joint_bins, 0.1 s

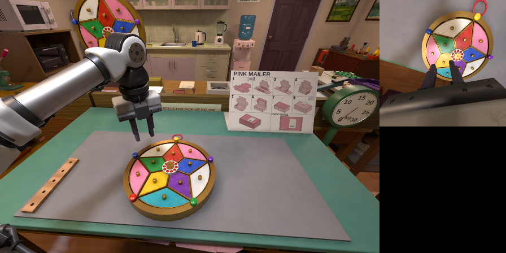R joints -84 112 64 107 60 106 113, 611 165 1060, 1 0 -100, 56 -83 0, 31. Torso joints 533. Base. Head 4 35. Camera 258 6 1341, 82 6 -57, 7 -100 0

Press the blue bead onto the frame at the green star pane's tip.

129 127 126 128 127 130 126 73 127 128 128 128 128 128
